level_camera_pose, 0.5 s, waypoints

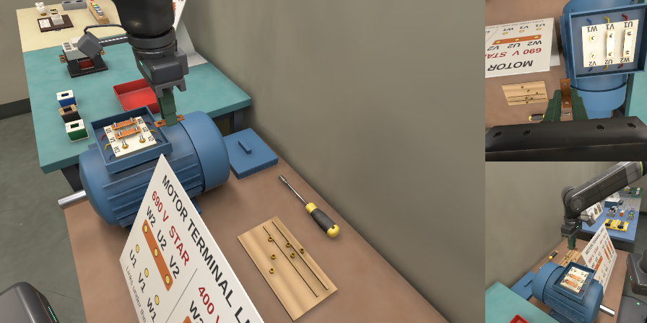R -132 308 434, 0 100 0, -50 0 87, 15. Base. Camera 629, 1 70 71, 100 -1 0
R467577359500600500450500587015 B500500500

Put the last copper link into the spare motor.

R445587363500600501449499586000
